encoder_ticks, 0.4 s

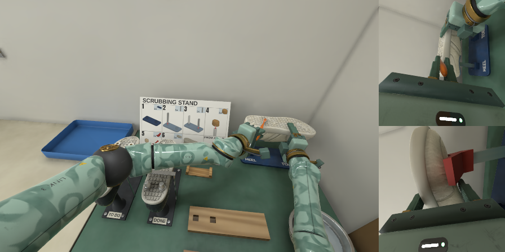R joints 31 -1 18 69 71 -15 17, 698 -331 976, 100 -6 0, 0 -1 -100, 76. L joints 70 1 -88 72 -4 -31 3, 598 -183 1044, 70 -69 -20, -19 9 -98, 10. Torso joints 381. Base. Head 8 39. Camera 135 12 1429, 77 11 -63, 14 -99 0
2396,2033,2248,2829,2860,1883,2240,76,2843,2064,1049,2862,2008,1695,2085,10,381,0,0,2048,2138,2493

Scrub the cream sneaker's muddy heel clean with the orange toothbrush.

2396,2033,2246,2829,2862,1881,2240,72,2868,2032,1036,2784,2046,1744,2065,0,380,0,0,2048,2138,2493
